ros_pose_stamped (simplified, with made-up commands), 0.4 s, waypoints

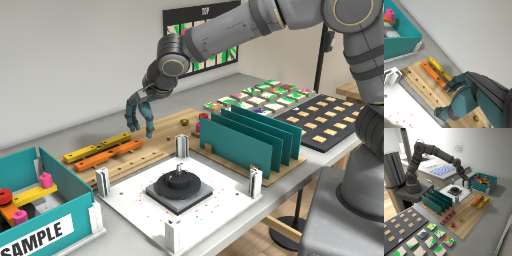R 561 88 114, -1 0 -100, 94 -34 -1, 39, tips 13 13 105, 20 65 106, 5 64 105. Base. Camera 133 714 478, 39 -81 -43, -90 -43 0
pose: {position: {x: 0.5614, y: 0.0875, z: 0.1135}, orientation: {x: -0.820, y: -0.573, z: 0.005, w: 0.001}}
gripper: {position: 0.0387}
thumb: {thumb_x: 0.0126, thumb_y: 0.0132, thumb_z: 0.1047}
index: {index_x: 0.0201, index_y: 0.0646, index_z: 0.1056}
middle: {middle_x: 0.0053, middle_y: 0.0644, middle_z: 0.1054}
base: {forward: 0.0000, left: 0.0000, turn_left: 0.000}

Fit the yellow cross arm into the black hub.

pose: {position: {x: 0.7178, y: 0.0268, z: 0.0571}, orientation: {x: -0.822, y: -0.570, z: 0.002, w: 0.000}}
gripper: {position: 0.0349}
thumb: {thumb_x: 0.0126, thumb_y: 0.0155, thumb_z: 0.1047}
index: {index_x: 0.0201, index_y: 0.0638, index_z: 0.1051}
middle: {middle_x: 0.0053, middle_y: 0.0631, middle_z: 0.1059}
base: {forward: 0.0000, left: -0.0001, turn_left: 0.000}
